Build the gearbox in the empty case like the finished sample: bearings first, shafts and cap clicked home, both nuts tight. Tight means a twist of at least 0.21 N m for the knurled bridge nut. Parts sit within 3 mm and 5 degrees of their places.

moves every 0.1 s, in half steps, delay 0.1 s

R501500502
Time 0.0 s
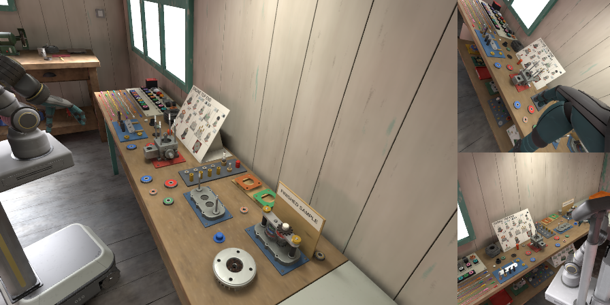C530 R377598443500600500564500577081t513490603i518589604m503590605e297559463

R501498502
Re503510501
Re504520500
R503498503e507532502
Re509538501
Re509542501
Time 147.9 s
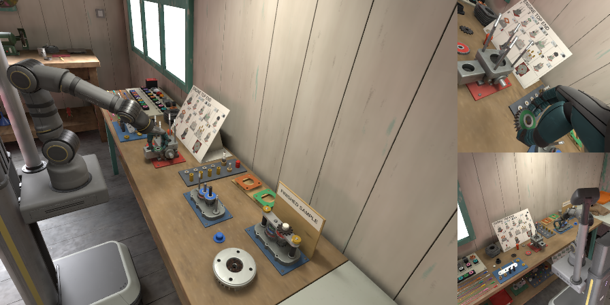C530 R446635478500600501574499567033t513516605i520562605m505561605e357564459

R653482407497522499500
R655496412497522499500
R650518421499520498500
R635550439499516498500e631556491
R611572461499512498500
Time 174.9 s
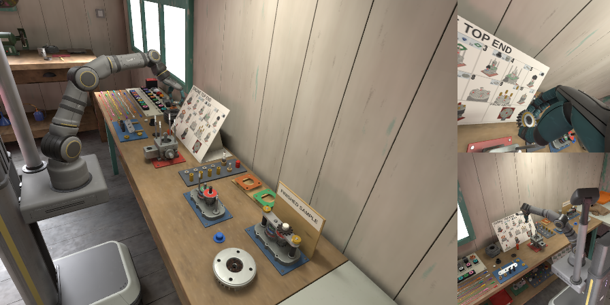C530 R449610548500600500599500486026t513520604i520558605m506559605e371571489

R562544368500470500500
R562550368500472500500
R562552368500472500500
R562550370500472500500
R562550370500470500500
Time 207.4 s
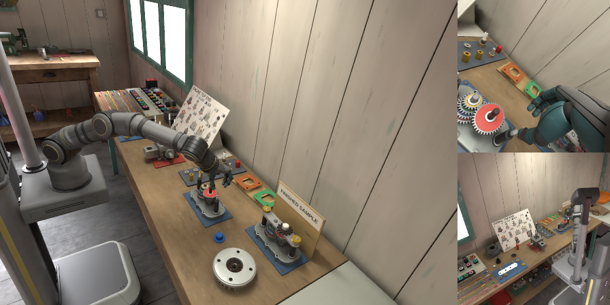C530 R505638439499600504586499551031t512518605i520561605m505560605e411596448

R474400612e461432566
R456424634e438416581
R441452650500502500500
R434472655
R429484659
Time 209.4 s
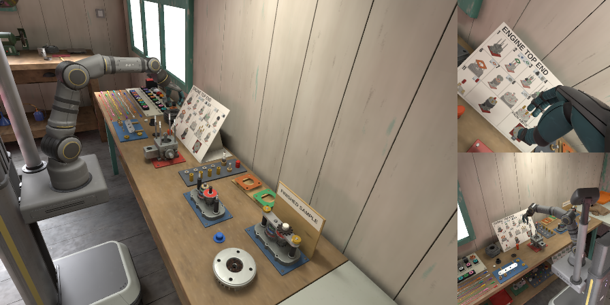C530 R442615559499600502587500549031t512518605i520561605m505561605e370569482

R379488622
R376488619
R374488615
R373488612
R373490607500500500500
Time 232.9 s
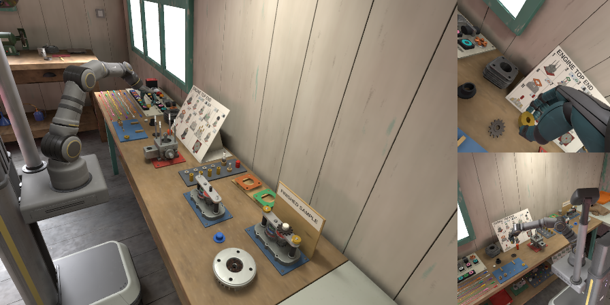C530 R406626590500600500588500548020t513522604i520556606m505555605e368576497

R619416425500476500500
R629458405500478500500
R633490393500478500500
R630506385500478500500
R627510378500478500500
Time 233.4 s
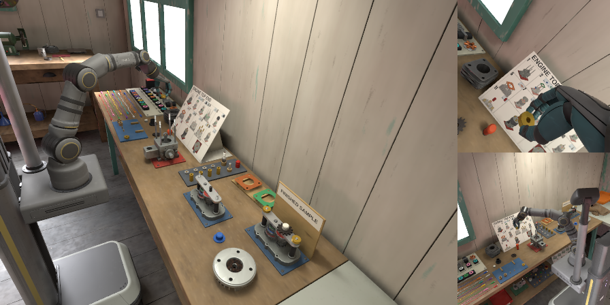C530 R431613572499600500578501562020t513522604i520556606m505555605e374571484

R621510372499478498500
R616510365499478498500
R608510361499478498500
R602510357500476500500
R597510355500476500500
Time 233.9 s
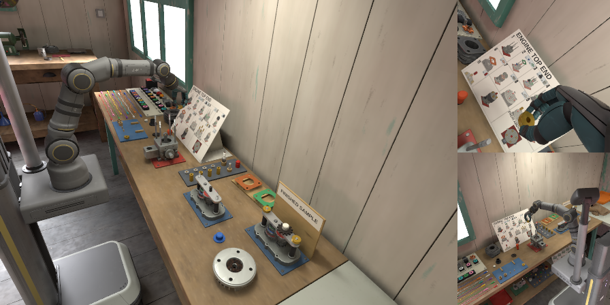C530 R453615547500600500569500573020t513522604i520556606m505555605e378569476

R591510351500476500500
R586510348500476500500
R579510345500476500500
R573510342498478501500
R569514342498478501500
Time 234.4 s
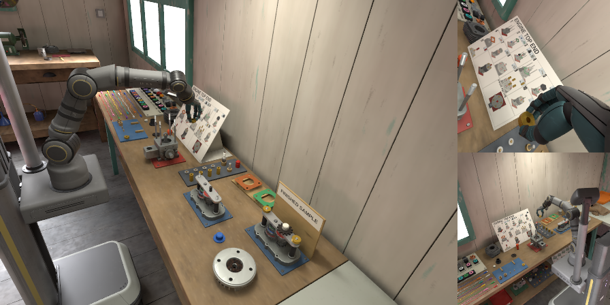C530 R474618511499600501553500585020t513522604i520556606m505555605e388572466

R565522341497478499500
R555542345499476498500
R543570354500478500500
R526598375500480500500
R506618402500484500500
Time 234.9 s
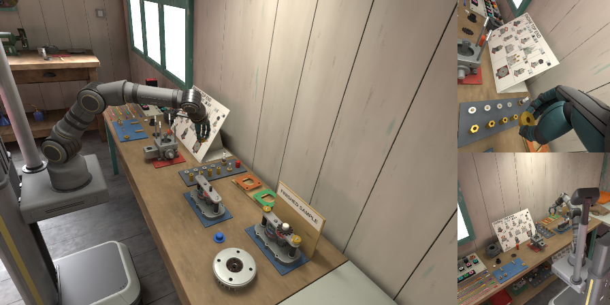C530 R485624481500600500540500592020t513522604i520556606m505555605e399580457

R493614434500488500500
R487594460t500512497m501496499
R491562482t500513496i499492497m501495498
R495532493
R497512499t500509498i500494499m500496499
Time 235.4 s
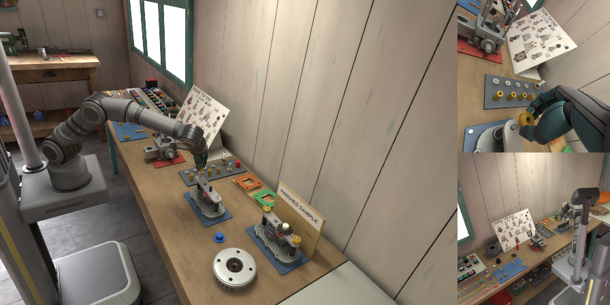C530 R484646466500600501532500595020t512522604i520555605m506555605e403585450

Ri500495499
Rt501510498
hold
hold
hold
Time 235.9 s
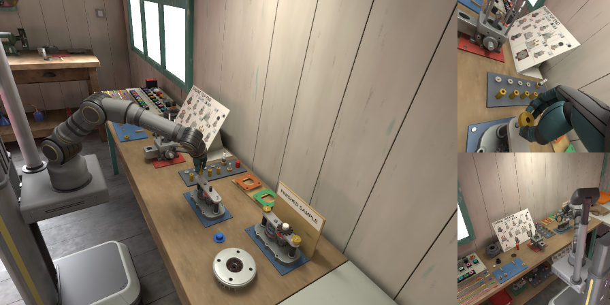C530 R484647466500600500532500595021t512522605i520555605m506555605e403585450

hold
R499500503
hold
hold
Rt502510498
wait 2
R502502499501500497500
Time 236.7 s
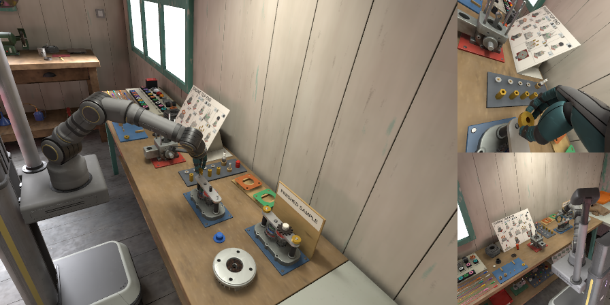C530 R484647467500600500532500595021t513522605i520555605m506555605e403584450

R504504499503500497500
R504508499
R502510499
R500510500
hold
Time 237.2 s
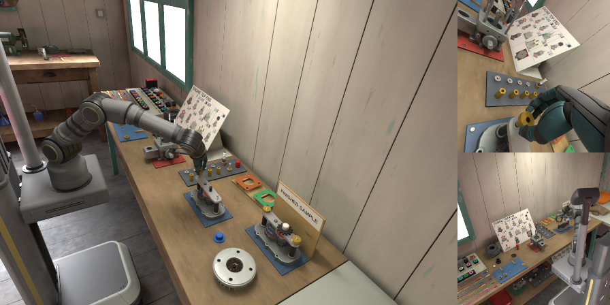C530 R484649466501600502532498595021t513522605i521556605m506555605e403585450

hold
hold
R501506502
R501514502500506500500
R501516502500538500500
R500508500500576500500
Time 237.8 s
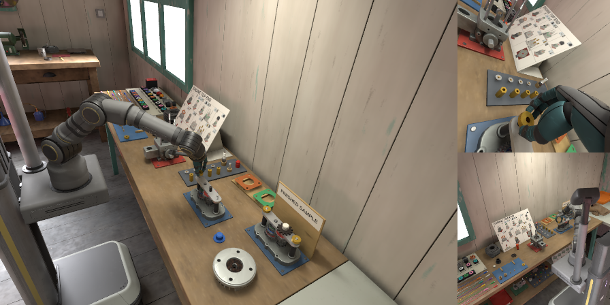C530 R484651466501600502534498594021t513522605i521556605m506555605e402584450

R500500500499604498500
R500500500499610498500t502512497i498494498m499496498
R500500500499580498500t502510497
Rt502512497
Rt503513496
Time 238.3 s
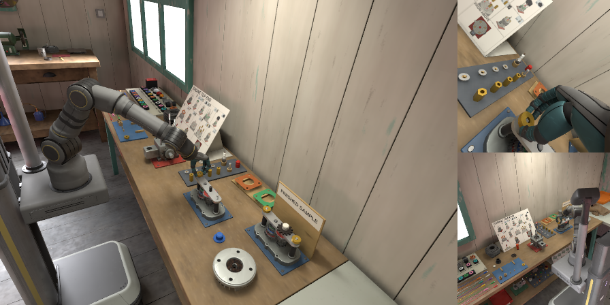C530 R484652466502600500584498554021t513522605i520555605m505554605e391574457

Rt502510498i500495499m500497499
hold
Rt501507498i500496499m500498499
R501500502501500502500t500503500i499498500m500499500
R504502499500500504500t500499500i499500500m500501500
R522502492t500499500i499501500
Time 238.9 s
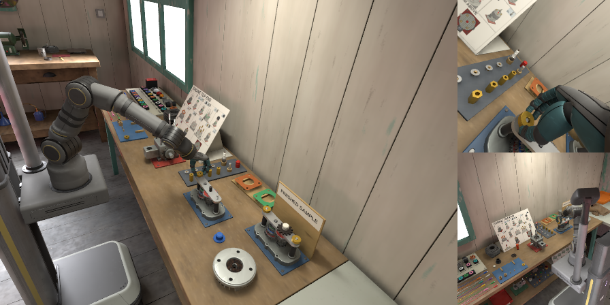C530 R484652466502600500586498552022t513521605i520556606m505555605e391574457

R538502488t500499500i500502500m500502500
R520500518t500498500i500503500m500503500
R483500551t500498500i500504500m500504500
R447500546t501499499
R437500513t507504499m500502500
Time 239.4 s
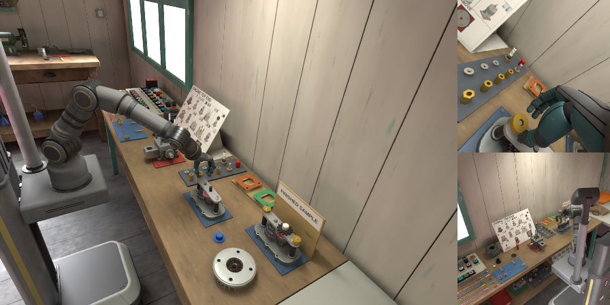C530 R486652469500600500586500552036t507511605i519560605m505558605e392574458

R473500457m500502500
R519500425t501502500i500501500
R556500445
R561502486
R525500544i499495499
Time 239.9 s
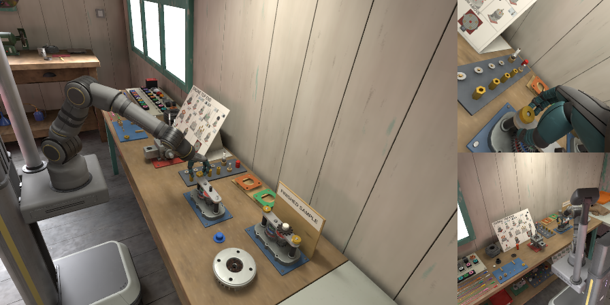C530 R484652463500600500585500552035t514516604i520565606m505563605e392575456

R481500575t499500500i500499500
R447498552
R438500512t505505500
R474500454t504506500
R519500425t501502500
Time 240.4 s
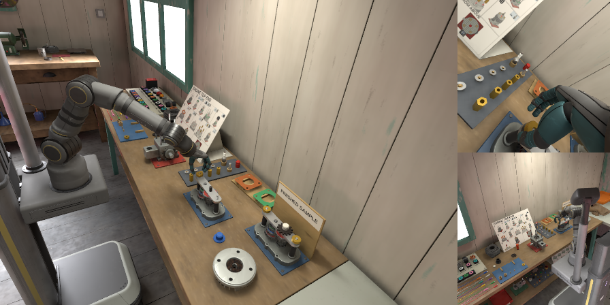C530 R482652471501600500585500552034t512515604i520562606m505561605e390573458

R554500446m500498500
R560502488m500494499
R525502544i499495499
R483500575i500499500
R447500552m500501500
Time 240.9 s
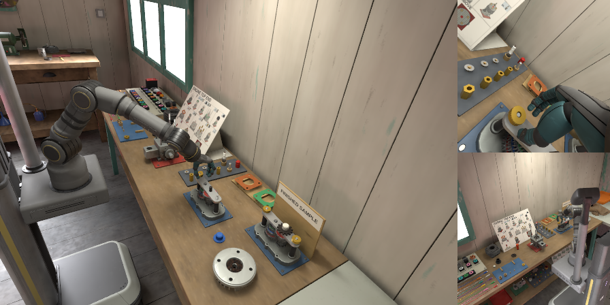C530 R488652465500600500585500552032t513517604i520562605m506561605e395577456

R438498512
R475500456t505506500
R519500425t501502500
R555500447
R560502488m499494499
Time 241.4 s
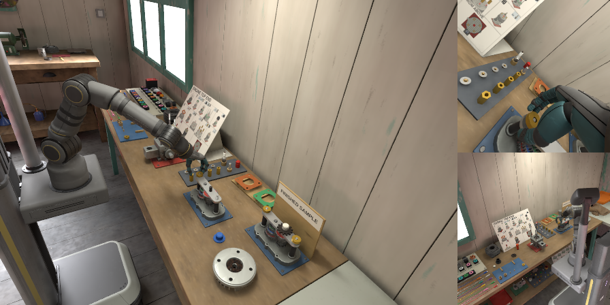C530 R482652466501600500585499552035t513517604i520563606m506567606e390573457

R527502543i499495499
R483500575i500499499m500499500
R446498550
R437498513t506504500
R475500456t505506500
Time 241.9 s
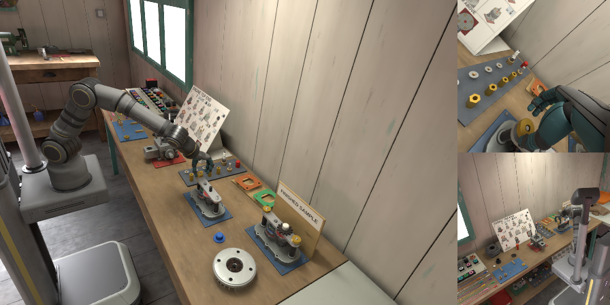C530 R485652470500600500586500552037t509512605i520561605m506562605e392574458

R521500424t501502500
R557502447
R560502488m499494499
R525502544i499495500
R483500575i500499501m500499500
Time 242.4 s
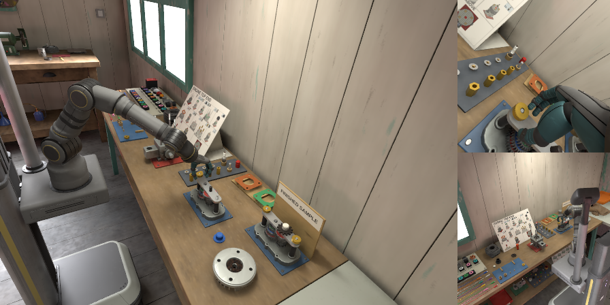C530 R488652463500600500586500552032t513517605i520562605m506562605e395577456

R446498550
R437498513t506503500m500501500
R473500457t506506500
R519500425t502502500e520512484
R557502447t500501500
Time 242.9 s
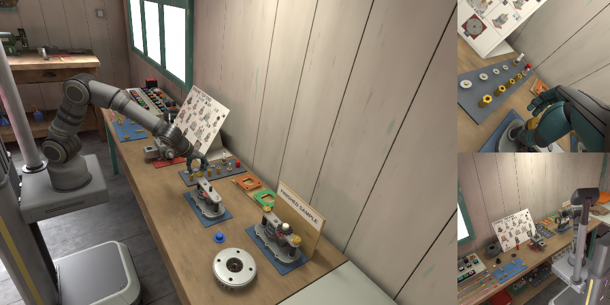C530 R480652468501600500585499552035t513517605i520562606m507566606e390573457

R562502488t499500500i499499499m499493499
R527502543i498495499m499497500
R482500573m500499500
R447498552
R434498518t506503500
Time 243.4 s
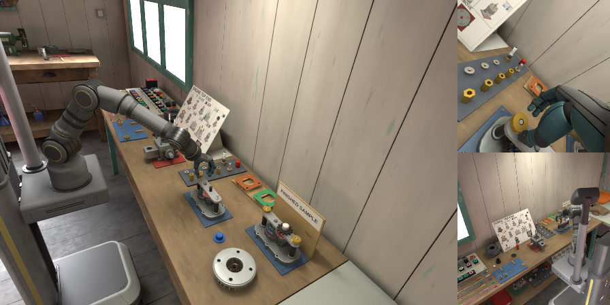C530 R486653469500600500586500552037t507512604i520561605m505561606e392574459

R452500492t506506500
R474500488t502502500i501501500
R492500496t500501500
Rt499500500
hold
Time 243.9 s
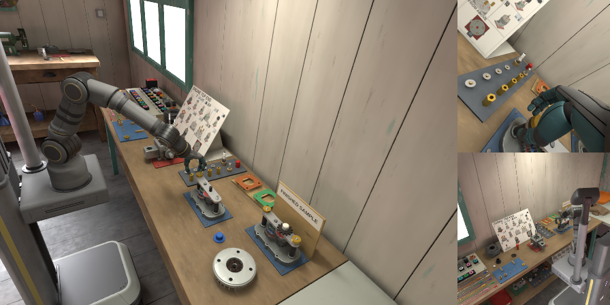C530 R478652470500600500586500552033t513517605i520562605m506563606e387572459

hold
Rm499498499
R501500497
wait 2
R524500461m500497499
R546500434
R566502443m499496499
R561502486i499499500m498491498
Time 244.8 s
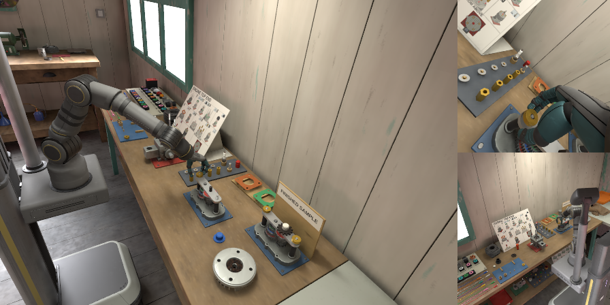C530 R484653462500600500585500552034t513517605i521566606m506562605e392575457

R525502544i498495500m500498500
R481500575m500501501
R447498552
R438498512t505503500
R475500456t505505500m500501500
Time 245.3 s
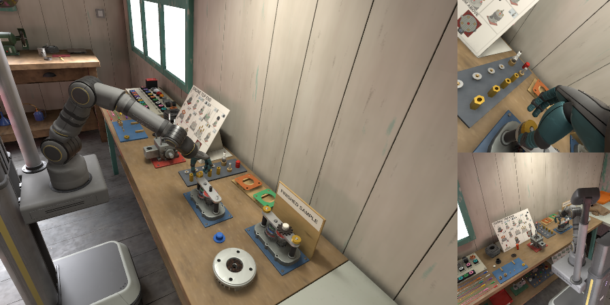C530 R482653470501600500586500552033t511516605i520561606m505561605e390573459

R519502425t502502500i500501500
R554502446t500501500
R559502486m499494499
R525500544i500495499
R483500575
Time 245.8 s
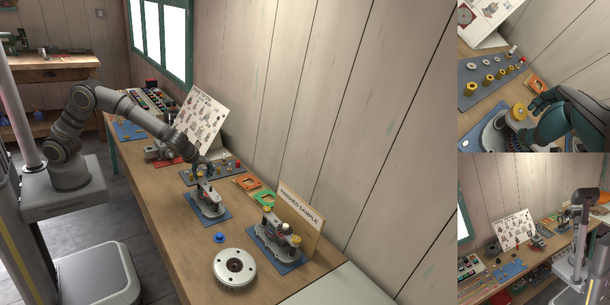C530 R488653463500600500585500552032t513517605i520563606m505562605e394576457

R447500552i500499500
R438500512t506503500
R474500454t505505500
R521500424
R556500445t500501500
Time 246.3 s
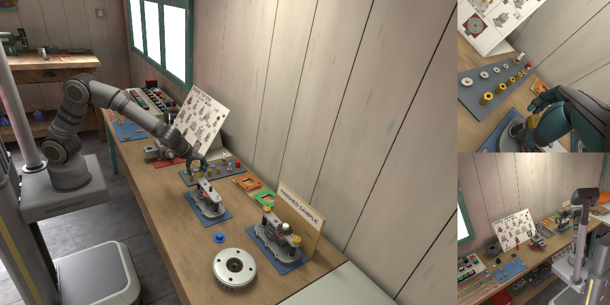C530 R482653466501600500585499552036t513517605i520563606m506567606e390573457

R562502488
R525500544
R483500575
R446498550
R438498512
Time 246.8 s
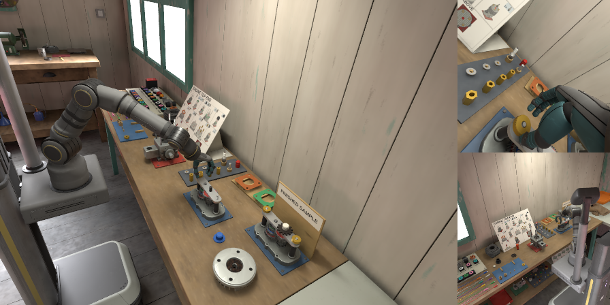C530 R485653470500600500586500552037t509512605i520561606m505561605e392575459

R473500457t506506500
R519500425t502502500
R554500446
R561502486t499500500
R525500544
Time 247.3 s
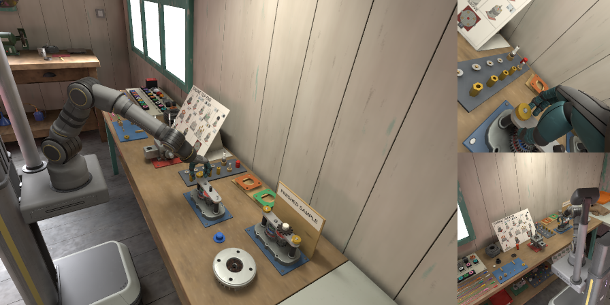C530 R486653462500600500585500552033t513517605i520564606m505562605e392575457

R483500575
R446498550
R438500512t506503500
R474500454t505506500
R519500425t502502500
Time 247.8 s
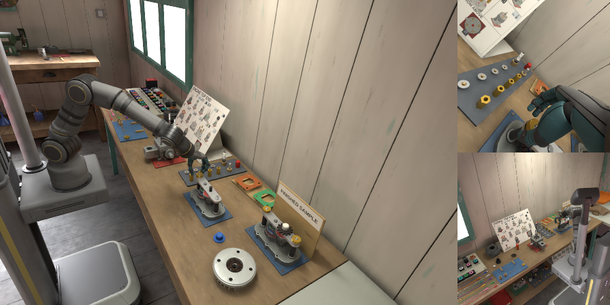C530 R481653470501600500586500552033t512516605i520561606m505561605e390573459

R556500445
R560502488498500501500
R523500545500486500500t500500499i499495499
R476500573500470500500t499500500i500499500
R441498543500458500500
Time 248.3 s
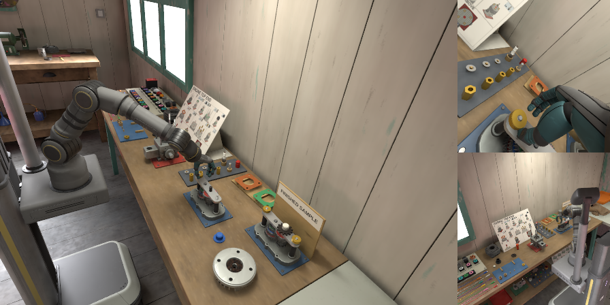C530 R487653467500600500582500558034t508514604i520561605m505561605e395576457

R438498500500454500500t505503500
R489498453500452500500
R542500435501452502500
R568502470501452502500m500498499
R555504511500454500500m500495499
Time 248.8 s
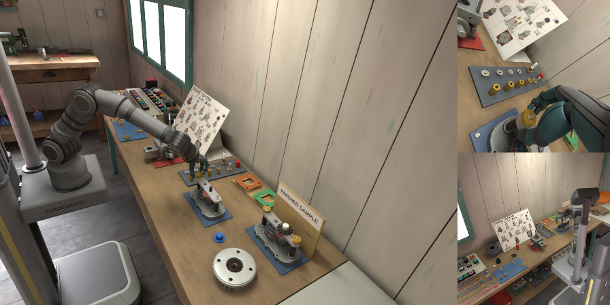C530 R484653464500600500560500580034t513517604i521565606m505564606e396578453

R511502528500454500500t499500500m500499500
R473502519499456498500
R465500503500470500500
R477500496500484500500
hold
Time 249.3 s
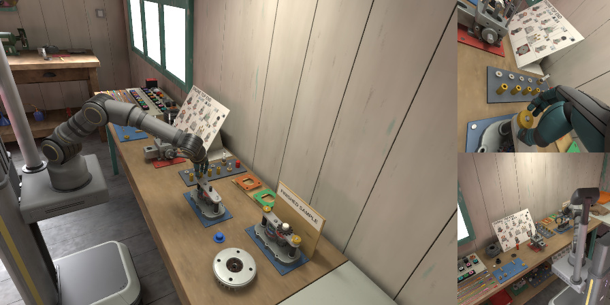C530 R485653466500600500533500594032t512517604i520562606m505561605e404586451

R498500501
hold
hold
R499500503
R500500504
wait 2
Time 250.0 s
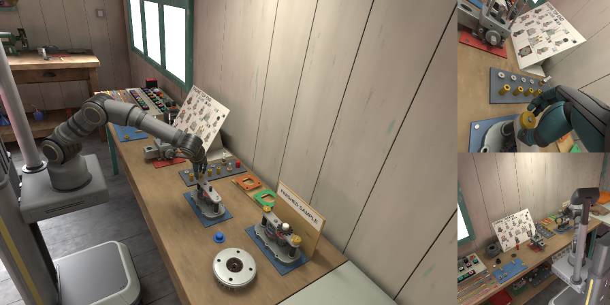C530 R484653466500600500532500595032t512517604i520562606m505561605e404585450

hold
R500500500t500502500i500496500m500497500
Rt500504500i500494500m500495500
Rt500504500i500494500m500495500
R502500499t500504500i500493500m500495500
Rt500504500m500495500
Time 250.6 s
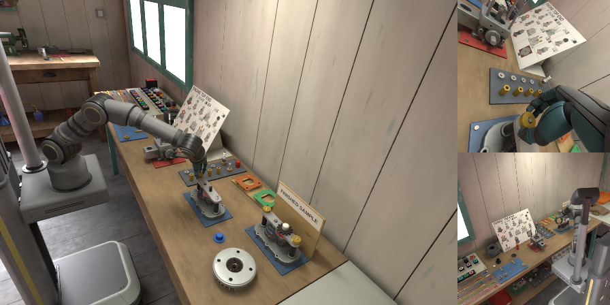C530 R484653467500600500532500595025t512520604i520557606m505557605e404585451

Rt501506499i499496499m500497499
R499500498t502518494i498491496m500492496
Rt503529489i497485494m499487494
R499500498500504500500t503530487i497484494m499486493
R502498499500516500500t503530487i497482494m500484493
R502498499500532500500
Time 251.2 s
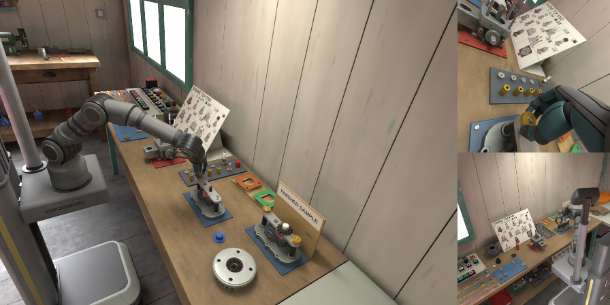C530 R484654467500600500533500594019t512524604i520555605m504555605e404585450

R502498499500544500500
R500500500500548500500t503523491i498485495m499488495
R500500500500550500500t504521493i498487496m498489496
R500500500500550500500
R500500500500550500500t506521493
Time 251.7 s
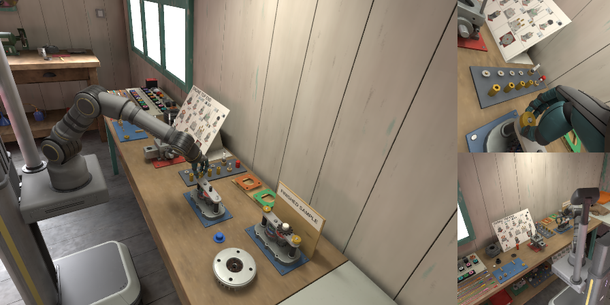C530 R484653467500600500564500577019t510523604i521554606m505555605e397579453

R502498499500548500500
R502498499500548500500t507524491i497485495m500489495
R500498500500548500500t508527489i497484494m500487494
R500500500500550500500t508530487i497482493m500486494
R500498500500550500500
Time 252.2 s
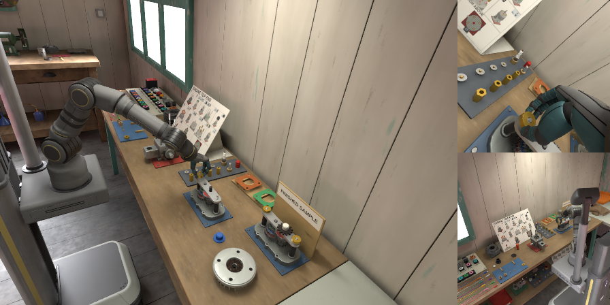C530 R484653467500600500585500552018t510523604i520554606m505554605e393575457

R500498500500550500500
R500498500498548501500t510530487m499486493
R500498500500548500500
R500498500500548500500
R500498500500550500500
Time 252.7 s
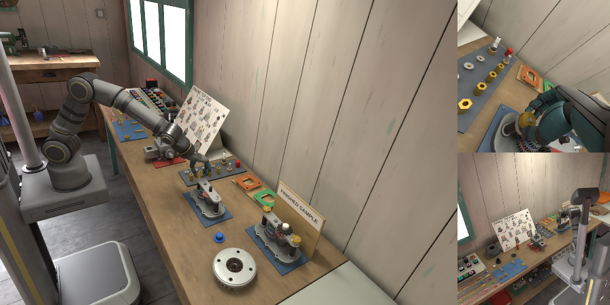C530 R484654467500600500598500519017t509524604i521554606m504554605e389573463

R500498500498548501500
R500498500500540500500t512530487
R499498498500530500500
R499498498500522500500
R500498500500518500500t515530487i496483493
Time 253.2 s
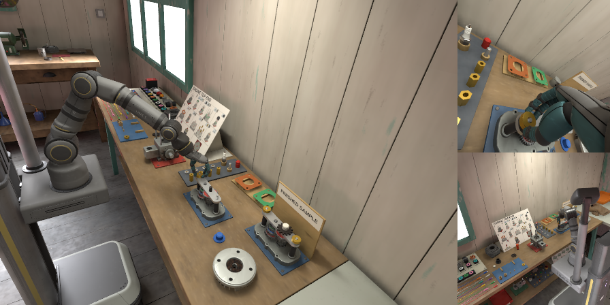C530 R484654467500600500599500489017t507524604i521553605m504554605e387573473

R500498500500518500500
R500498500500518500500
R500500500500498500500
Rt516530486i496482493m500486494
hold
